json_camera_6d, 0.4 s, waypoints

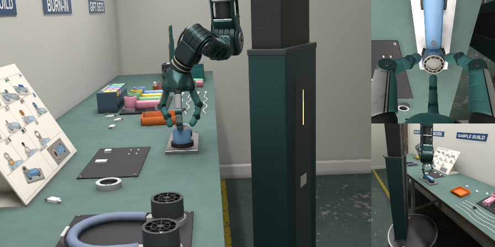R -14 -1 1417, 6 97 22, 84 7 -54, 53, tips 0 -35 153, 30 18 152, -30 17 152. Base. Camera 379, -5 -98 -21
{"arm": {"position": [-0.014, -0.001, 1.417], "rotation": [0.538, -0.214, 0.815, 0.841, 0.068, -0.537], "gripper": 0.053, "thumb": [0.000, -0.035, 0.153], "index": [0.030, 0.018, 0.152], "middle": [-0.030, 0.017, 0.152]}, "base": [0.000, 0.000, 0.000]}

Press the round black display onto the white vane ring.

{"arm": {"position": [-0.015, -0.017, 1.414], "rotation": [0.538, -0.213, 0.815, 0.841, 0.068, -0.537], "gripper": 0.053, "thumb": [0.000, -0.035, 0.153], "index": [0.030, 0.018, 0.152], "middle": [-0.030, 0.017, 0.152]}, "base": [0.000, 0.000, 0.000]}
